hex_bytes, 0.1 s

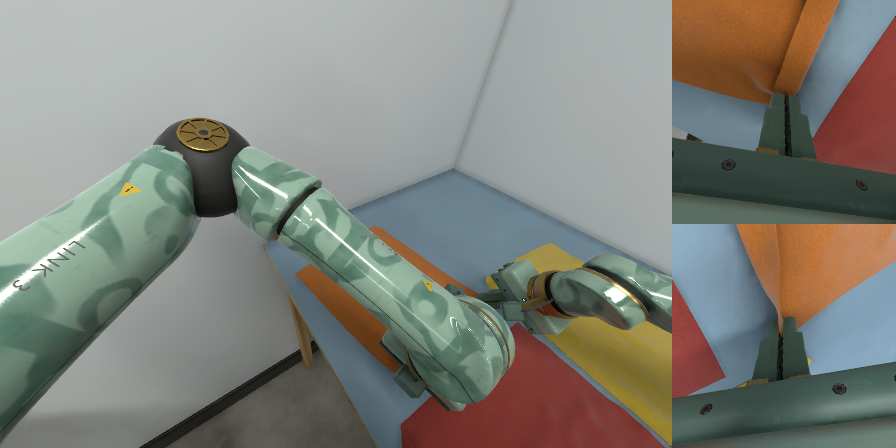R 303 447 276, -21 86 46, -49 -50 71, 2. L 118 440 149, 2 97 23, 71 15 -69, 2. Base. Head 6 41. Camera 1298, 0 66 75, 100 0 0

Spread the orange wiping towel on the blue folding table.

7FF7CB802800800800FFF7EA8358287E07E87FEFFF800800800800800
